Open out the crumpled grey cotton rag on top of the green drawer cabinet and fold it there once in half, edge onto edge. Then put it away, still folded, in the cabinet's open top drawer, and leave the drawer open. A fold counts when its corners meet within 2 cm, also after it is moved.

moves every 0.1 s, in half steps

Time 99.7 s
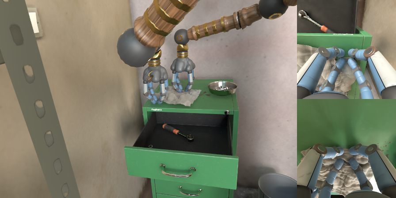C522 R542607540499600501550501413029t500476678i524499678m500525678r475499678e628507487 L504607508500600500413500451019t500520679i520500678m500482678r482500678e493523405

R507510498i507501504m500506503 L525504511t500499500
Rt500493503i508501504r498501502 L519504508
Lm500497501
Ri508502503m500506503 Lr496499502
Ri509502503
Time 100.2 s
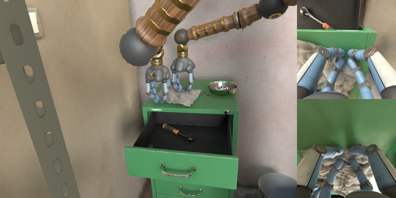C522 R542607540499600500550501413031t500474679i525500679m500526679r475500679e628507487 L507607510500600500413500451019t500519679i520500678m500481678r482500678e494523407

Lt500501500r495499502
R508510499500498500500r497501501 L504504495500498500500
R509508502500494500500 L503504490500494500500
R510506503498492499500m500506503 L502504486498492499500r495500502
R510506503498492499500t500495502i507501503 L498504483498492499500r496501502
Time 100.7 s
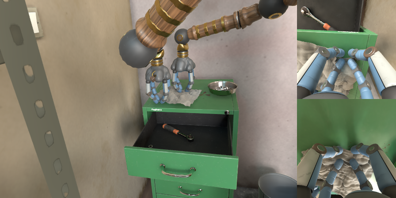C522 R542606541499600500553500415034t500473680i529501680m499527679r473500680e628506487 L507607508500600501415500447020t500520679i520500678m499480679r480498679e494524405

R507506504500492500500i503500502 L498506483500490500500m501498501
R509506505500492500500i502500502r500500499 L498506483500490500500
R509506505500492500500t500497501i501499501m502504501 L500504482497492500500r496503502
R509506505500492500500t500498501i501498501r501500500 L498506483497490500500m502499501
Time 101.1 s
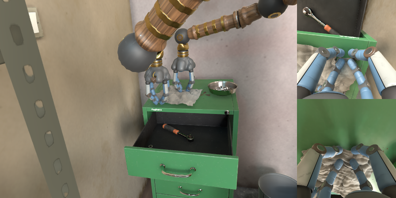C522 R543606542499600500559500419035t500472680i528502680m499527680r473501679e628506487 L506607505500600501419500442020t500520679i520500678m499480679r480498679e493526401

R509506502500494500500m502503501r501499500 L500506487
Rt500498501i501497501r502499500 Lr496504502
Rt500499500i501497500m501502501
Ri501497500
R504498498500500500500r500500499 Lm502498502r496504503
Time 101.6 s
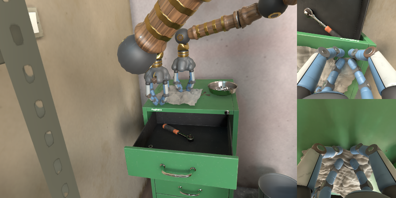C522 R543606542499600500561500421035t500473679i527500680m500527679r474500679e628506487 L506607504500600501420500440019t500520679i520500678m500481679r480499678e493527400

R504486498500506500500t500495501i505498500m501506501r496500500
R504468498500516500500t500496500i503500499
R505458491500526500500t500499499i501501499m499501499 Lm501497502
R504460480500532500500 Lm501496501
